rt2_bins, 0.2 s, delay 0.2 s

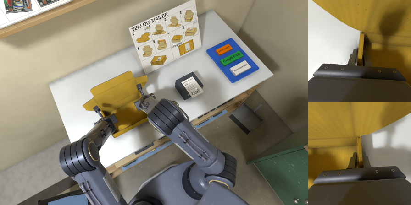R 573 -130 27, 49 -9 -86, -4 -100 8, 16. L 579 104 24, 50 0 -87, -3 -100 -2, 18. Base. Camera 119 29 1078, 36 -18 -92, -52 -86 -3

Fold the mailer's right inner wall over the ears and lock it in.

0 128 128 126 127 128 128 230 128 128 128 128 128 128 214 128 128 128
